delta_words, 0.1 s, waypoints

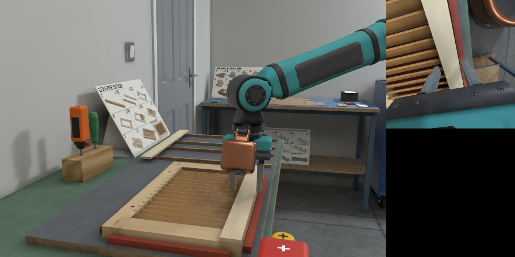R 128 315 855, 1 100 0, 97 -1 -26, 50. Camera 387, 0 20 98, 100 0 0

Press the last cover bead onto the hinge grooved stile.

R left 30 up 30 away 80 cw 1
